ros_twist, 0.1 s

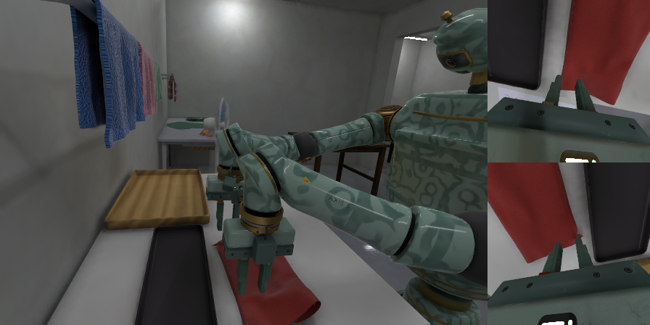R 631 -98 65, 4 4 -100, 100 1 4, 26. L 621 112 62, 3 -3 -100, -100 -1 -3, 26. Base. Camera 737 476 386, -23 -94 -26, -97 22 6

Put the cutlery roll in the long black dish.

right_twist: {linear: {x: -0.101, y: 0.031, z: 0.049}, angular: {x: 0.13, y: 0.10, z: 0.00}}
right_gripper: {position: 0.026}
left_twist: {linear: {x: -0.087, y: -0.033, z: 0.041}, angular: {x: -0.14, y: 0.07, z: -0.01}}
left_gripper: {position: 0.026}
cmd_vel: {linear: {x: 0.000, y: 0.000}, angular: {z: 0.00}}
